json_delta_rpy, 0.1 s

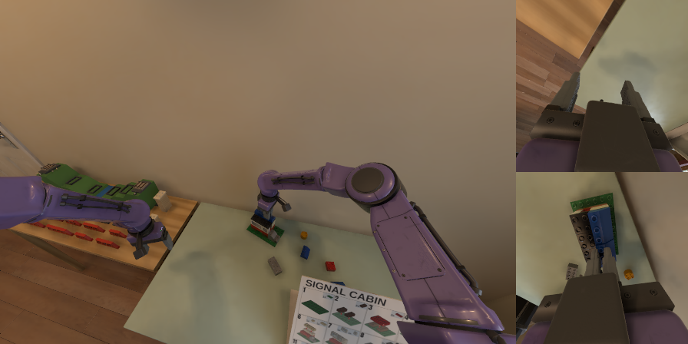R 584 -104 125, 1 0 -100, 76 -64 1, 9. L 475 325 142, 0 0 -100, 9 -100 0, 73. Base. Camera 134 -9 769, 75 -8 -65, -11 -99 0

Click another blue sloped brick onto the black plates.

{"right": {"position": {"x": -0.1, "y": -0.4, "z": -0.1}, "grip": 0.01}}
